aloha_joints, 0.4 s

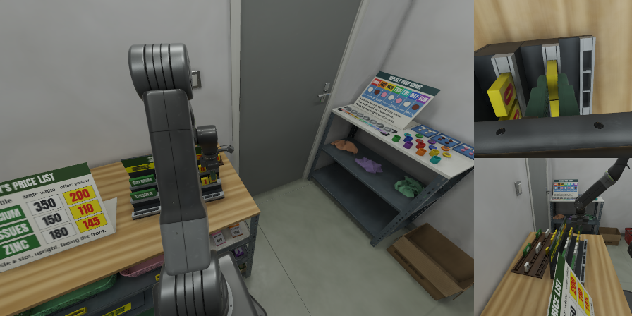R joints 14 42 94 0 44 -97, 498 -177 98, 0 0 -100, -99 13 0, 11. Torso joints 540. Base. Camera -92 -35 733, 68 -31 -66, -41 -91 0
[0.245, 0.739, 1.635, 0.002, 0.768, -1.686, 0.10, 0.540, 0.000, 0.000, 0.000]

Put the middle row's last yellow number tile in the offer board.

[0.245, 0.755, 1.639, 0.002, 0.747, -1.685, 0.00, 0.540, 0.000, 0.000, 0.000]
